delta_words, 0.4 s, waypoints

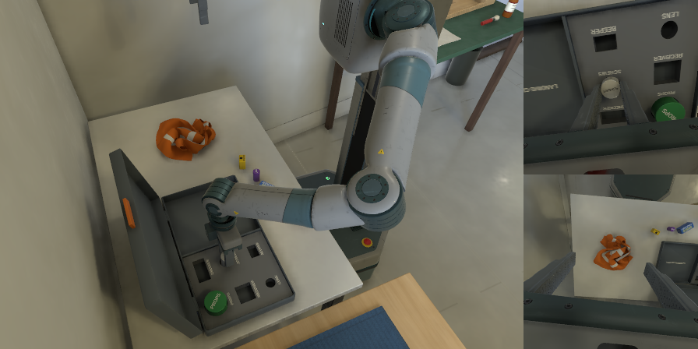R -185 542 1139, 0 100 0, 33 0 -94, 128. L -91 951 547, -2 100 0, 41 1 -91, 34. Base. Camera 1005, 0 75 66, 100 -1 0

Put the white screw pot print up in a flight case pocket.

R right 0 tipaway 0 L left 1 down 4 near 1 tipright 1 close 34 B500500500
